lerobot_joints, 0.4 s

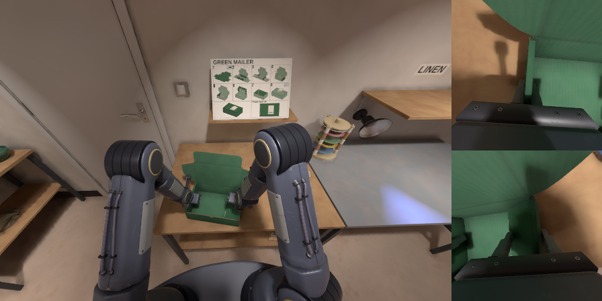R joints -33 47 -26 127 12 -10 21, 430 -114 54, 39 8 -92, -28 -94 -20, 60. L joints -26 55 -23 113 -15 -6 9, 494 106 22, 39 -12 -91, -29 -96 0, 9. Torso joints 488. Base. Camera 55 -11 768, 73 -10 -68, -13 -99 0
{"right_j1.pos": -32.9, "right_j2.pos": 47.0, "right_j3.pos": -25.8, "right_j4.pos": 126.8, "right_j5.pos": 11.5, "right_j6.pos": -9.7, "right_j7.pos": 20.8, "right_grip.pos": 54, "left_j1.pos": -25.5, "left_j2.pos": 55.0, "left_j3.pos": -23.0, "left_j4.pos": 112.7, "left_j5.pos": -14.7, "left_j6.pos": -5.5, "left_j7.pos": 9.3, "left_grip.pos": 8, "t1.pos": 487.9, "forward.pos": 0.0, "left.pos": 0.0, "turn_left.pos": 0.0}

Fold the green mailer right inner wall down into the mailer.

{"right_j1.pos": -48.0, "right_j2.pos": 60.9, "right_j3.pos": -36.5, "right_j4.pos": 124.7, "right_j5.pos": 21.4, "right_j6.pos": -9.4, "right_j7.pos": 21.8, "right_grip.pos": 17, "left_j1.pos": -25.3, "left_j2.pos": 55.2, "left_j3.pos": -22.9, "left_j4.pos": 112.9, "left_j5.pos": -14.9, "left_j6.pos": -6.4, "left_j7.pos": 9.2, "left_grip.pos": 6, "t1.pos": 487.3, "forward.pos": 0.0, "left.pos": 0.0, "turn_left.pos": 0.0}
